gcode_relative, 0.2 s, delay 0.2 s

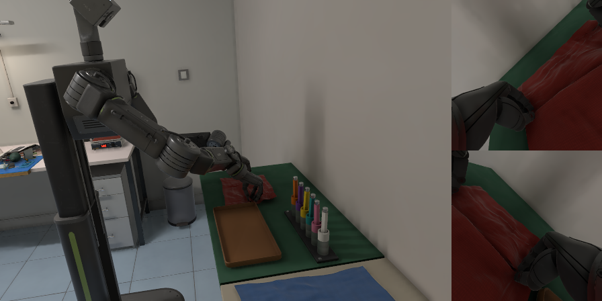R 547 -84 12, 2 1 -100, 100 4 2, 0, tips 13 18 104, 16 29 100, 4 33 103, -10 39 103, -23 40 92. L 542 106 13, 3 0 -100, -100 -3 -3, 0, tips 15 -36 102, 18 -48 105, 4 -47 105, -11 -42 102, -23 -44 92. Base. Camera 334 -1121 564, 11 94 -32, 99 -14 -7

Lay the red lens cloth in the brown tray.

T1 G91 G1 X0.0 Y-0.1 Z8.2 A0.2 B-1.1 C0.1 S0.1
T1 M100 (thumb) -0.5 -3.8 2.4
T1 M100 (index) 0.3 2.0 1.2
T2 G91 G1 X0.8 Y0.3 Z8.7 A0.0 B-1.5 C-0.1 S0.0
T2 M100 (thumb) -0.9 3.6 1.7
T2 M100 (index) 0.3 -1.2 0.8
